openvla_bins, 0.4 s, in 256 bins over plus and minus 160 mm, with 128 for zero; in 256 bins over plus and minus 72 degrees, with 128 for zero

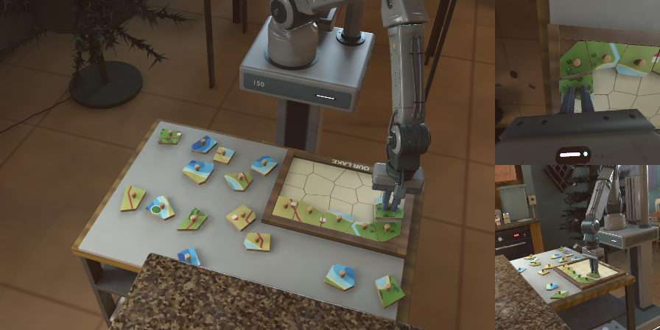R 347 98 1321, 0 69 72, -99 -11 10, 11. Base. Camera 1864, 0 -69 -72

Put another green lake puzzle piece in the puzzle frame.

127 130 130 128 128 128 0 128 128 128
